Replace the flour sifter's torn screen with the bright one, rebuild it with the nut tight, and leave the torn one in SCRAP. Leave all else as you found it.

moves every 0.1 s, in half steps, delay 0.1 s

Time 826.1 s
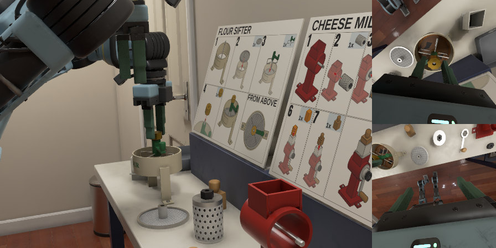C511 R475518463501600500534499406110e470488392 L478558530500600500553500585039e424504584

L500502500498604501500e500504503
L500502500498604501500
L500500500500602500500
L500502500500602500500e504514502
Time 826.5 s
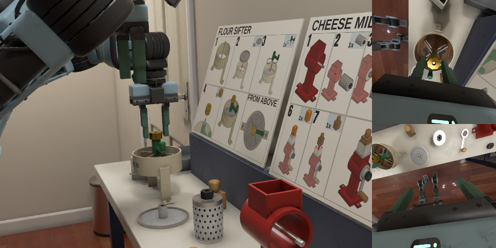C511 R475518463501600500534499406110e470488392 L478559530500600500598500521039e424506585

L500500500500602500500
L500500500500602500500
L500500500501602502500
L500500500501602502500e504510499
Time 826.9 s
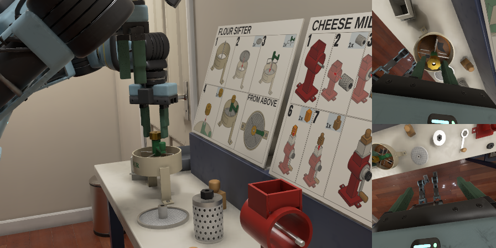C511 R475518463501600500534499406110e470488392 L478559530500600500584500446039e425510585

L500502500498602501500
L500500500498602501500
L500502500500602500500
L500500500500592500500e501508502
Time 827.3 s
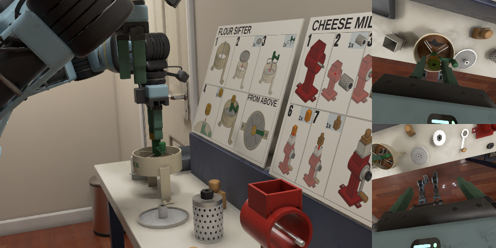C511 R475518464501600500534499406110e470488392 L478559530500600500522500402039e426513586

L500500500500556500500
L500500500500518500500
hold
L500500500500500500461
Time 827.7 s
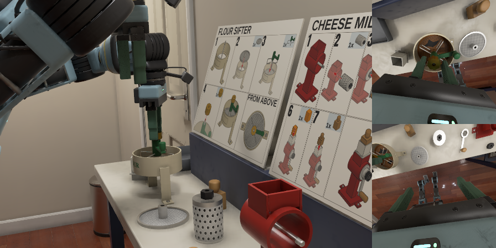C511 R475518463501600499534499406110e471488391 L478559530500600500487500401039e426515586

hold
hold
hold
L500498500500488500500
